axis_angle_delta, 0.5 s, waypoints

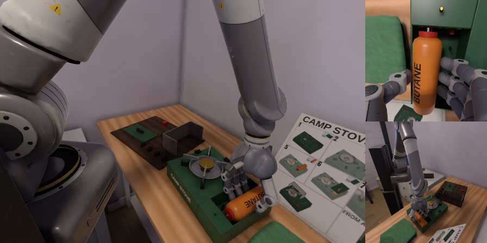R 209 -441 90, -11 -9 -99, 81 57 -14, 46, tips 0 -36 176, 30 33 178, 0 33 178, -30 33 178. Base. Camera -157 -255 508, 89 4 -46, 8 -100 5

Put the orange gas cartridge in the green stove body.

position: 0.0 0.0 0.1; rotation: -0.70 0.71 0.06 0.8; gripper: 4.9; thumb: 0.0 -0.1 0.0; index: 0.0 0.1 0.0; middle: 0.0 0.3 0.0; ring: 0.0 0.3 0.0
base: 0.0 0.0 0.0
